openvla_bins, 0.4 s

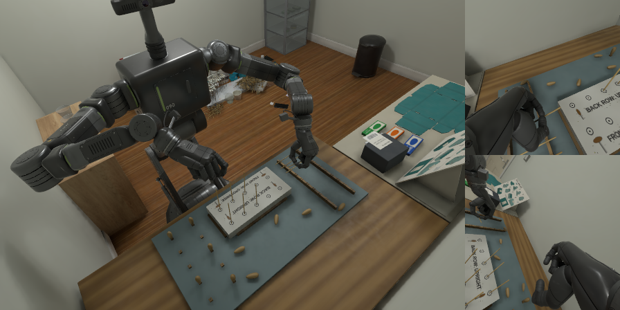R -55 66 747, 33 80 51, 90 -10 -43, 19, tips 16 23 106, 17 70 107, 6 44 74, -10 40 66, -21 39 59. L 233 38 1008, -30 74 60, -57 -64 51, 0, tips 18 -39 105, 19 -52 107, 6 -45 65, -10 -41 58, -22 -41 52. Base. Camera 878, -10 -68 -72

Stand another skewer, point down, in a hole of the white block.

128 128 128 128 128 128 52 128 128 128 128 128 128 128 128 128 128 128 128 128 128 128 111 121 98 88 96 157 0 128 128 128 128 128 128 128 128 128 128 128 128 128 128 128 128 128 128
